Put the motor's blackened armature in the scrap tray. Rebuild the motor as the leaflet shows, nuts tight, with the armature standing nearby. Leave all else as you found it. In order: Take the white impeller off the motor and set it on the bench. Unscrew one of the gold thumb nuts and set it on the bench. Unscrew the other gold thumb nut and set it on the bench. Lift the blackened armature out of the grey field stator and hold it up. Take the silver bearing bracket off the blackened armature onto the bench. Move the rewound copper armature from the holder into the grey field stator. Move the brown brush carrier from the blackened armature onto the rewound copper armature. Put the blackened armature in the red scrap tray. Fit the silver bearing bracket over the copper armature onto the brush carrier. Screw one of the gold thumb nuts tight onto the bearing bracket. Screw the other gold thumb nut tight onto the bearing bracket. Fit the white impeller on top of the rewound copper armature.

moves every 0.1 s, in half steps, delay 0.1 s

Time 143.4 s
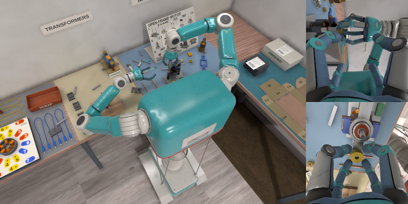C557 R530744479500600500482500402030t500479623i522500623m500522623r478500623e600681496 L501730459585500552463429560075t500544623i545500623m500455623r455500623e413751375

R501496497499608498500
R501496497500590500500
R502498499500554500500
R502498499
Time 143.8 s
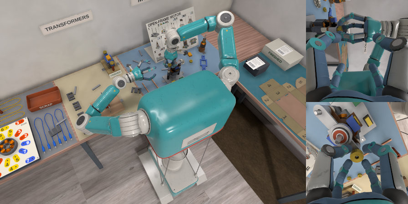C557 R530744479500600500418500443030t500479623i522500623m500522623r478500623e599677494 L501730459585500552463429560075t500544623i545500623m500455623r455500623e413751376

hold
hold
hold
R499498498501498502500t500504500i496500500m500495500r504500500
R499498498501492502500t500505500i495500500m500494500r505500500
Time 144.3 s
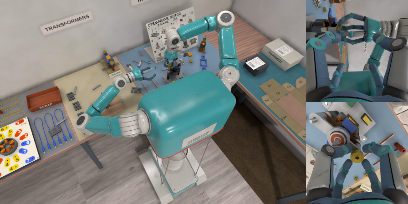C557 R530744479500600500413500450030t500479623i522500623m500522623r478500623e599677494 L501730459585500552463429560075t500544623i545500623m500455623r455500623e413751376

R500496500501462502500t500505500r505500500
R500496500500426500500t500505500i495500500m500494500r505500500
R500498500500400500500t500500499i495500500m500499499r501500500
R499498498500388500500t500503498i497500498m500494497r504500498
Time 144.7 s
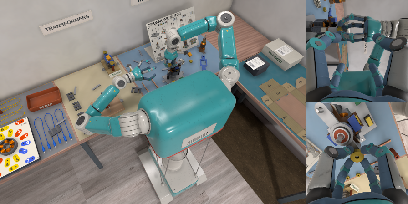C557 R530744479500600500430500428022t500483624i518500623m500518624r482500624e599678495 L501730459585500552463429560075t500544623i545500623m500455623r455500623e413751376

R499498498501382502500t500509495i490500494m500487493r512500494e500514504
R500498500503382501500t500514494i484500491m500481490r519500490
R499496498503380501500t500511496i486500494m500484493r515500493
R499496498501380502500t500510495i486500493m500483492r515500493
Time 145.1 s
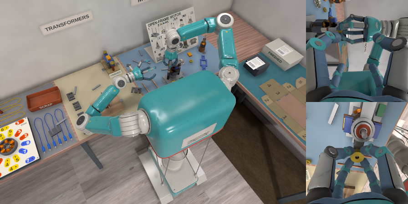C557 R530744479500600500508500400020t500484623i517500622m500517623r483500623e600682496 L501730459585500552463429560075t500544623i545500623m500455623r455500623e413751376

R499496498501382502500t500511495i485500493
R499496498503382501500t500511494i485500492r515500492e497514503
R499496498502380499500m500482491r516500492
R499496496500380500500t500512494i483500491m500481490r517500491
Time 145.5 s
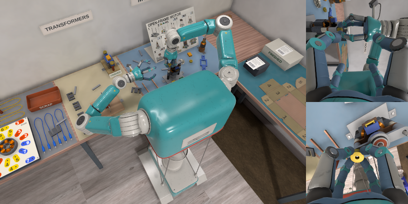C557 R530744479499600500581500442019t500484623i516500623m500517623r484500623e599686497 L501730459585500552463429560075t500544623i545500623m500455623r455500623e413751376

R499496496501380502500e499512503
R499496496501382502500t500513493i481500490m500479489r519500490
R499496496501380502500
R500496496501380502500
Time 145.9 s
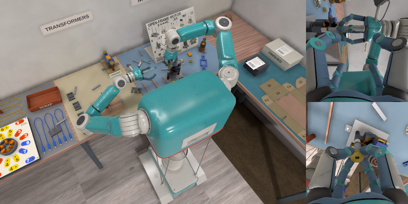C557 R530744479500600500597500525019t500485623i516500623m500517623r484500623e599689498 L501730459585500552463429560075t500544623i545500623m500455623r455500623e413751376

R500496496501380502500e501510502
R500496496501380502500
R500496496501380502500
R500496496503382501500
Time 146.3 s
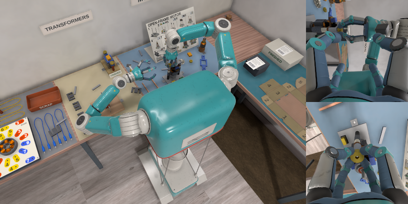C557 R530744479499600500542501591019t500485623i516500622m500517623r484500623e599691498 L501730459585500552463429560075t500544623i545500623m500455623r455500623e413751376

R500496496502380499500e499510503
R501496497500380500500
R501496497500380500500
R501496497501380502500
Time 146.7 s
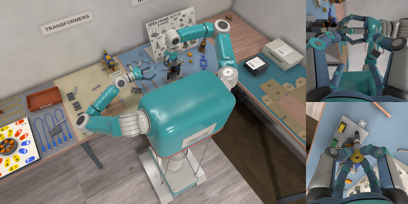C557 R530744479500600500448500585019t500485623i516500622m500517623r484500623e599695499 L501730459585500552463429560075t500544623i545500623m500455623r455500623e413751376

R501496497501382502500e503506501
R501496497500384500500
R501496497502392499500
R501498497501410502500
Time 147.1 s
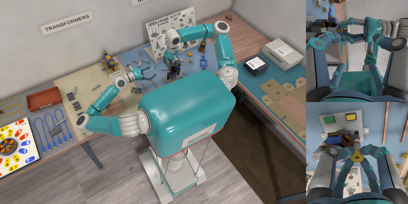C557 R530744479500600500403500526019t500485623i516500622m500517623r484500623e599696499 L501729459585500552463429560075t500544623i545500623m500455623r455500623e413751375

R501498497501446502500
R501496497500480500500
hold
hold
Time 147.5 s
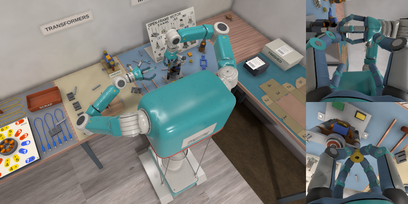C557 R530744479499600500401499483019t500484623i516500622m500517623r484500623e599698499 L501730459585500552463429560075t500544623i545500623m500455623r455500623e413751375

Rt500510495i486500493m500484492r515500492
R501498497500510500500t500503499i495500498m500494498r505500498
R501498497500540500500t500499500i501500500m500501500r499500500
R501496497500574500500t500498500i502500500m500502500r498500500
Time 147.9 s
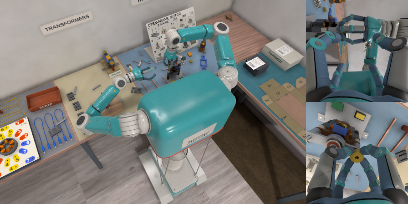C557 R530744479499600500401499490020t500484623i516500623m500517624r483500623e599698499 L501730459585500552463429560075t500544623i545500623m500455623r455500623e413751375

R501498497499600498500t500497500i503500500m500503500r497500500
R501498497499614498500t500496500i504500500m500503500r497500500e499486498
R499498498498620501500t500497500i503500500
R499496498500622500500
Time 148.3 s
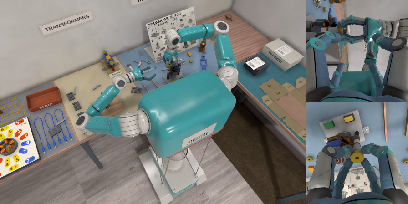C557 R530744479500600500420500560027t500480623i520500623m500521624r479500623e599696499 L501730459585500552463429560075t500544623i545500623m500455623r455500623e413751375

R501496497499622498500
R499498498500622500500m500501499e501484497
R500498500500622500500t500499500i501500500
R500496500498620501500
